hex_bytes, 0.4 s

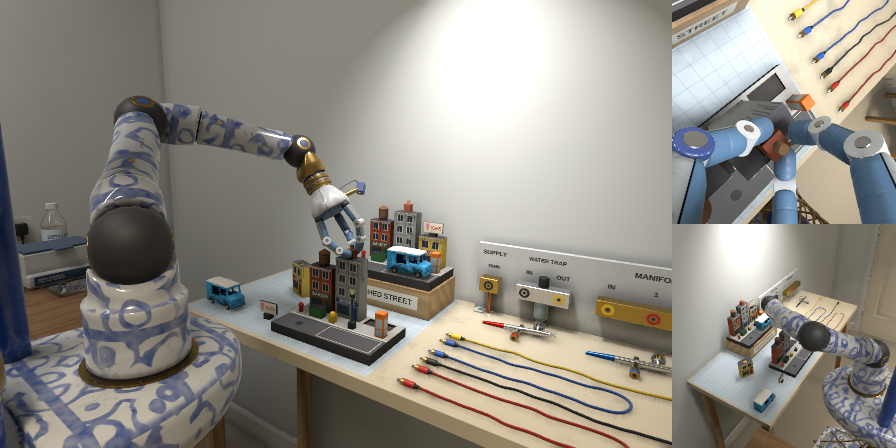R 40 225 880, 49 82 -31, -20 -24 -95, 15, tips 0 -18 146, 11 6 145, -14 9 146. Base. Camera 1206, 0 19 98, 100 -1 0

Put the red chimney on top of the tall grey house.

800800800800800800E178007D180A8008008007E282B811800800800
